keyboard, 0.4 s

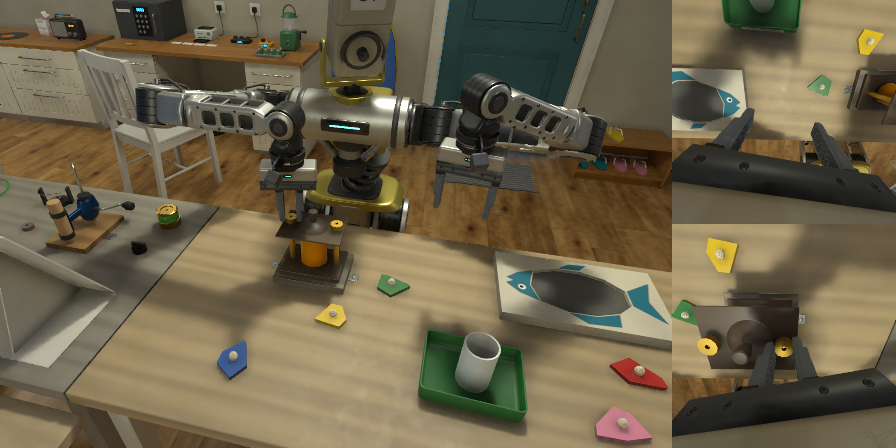R -89 509 746, 0 100 0, -100 0 -2, 25. L 242 434 670, 0 100 0, -91 0 42, 80. Base. Camera 659, 1 58 81, 100 -1 0

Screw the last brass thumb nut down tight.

R> w1 e48 x24
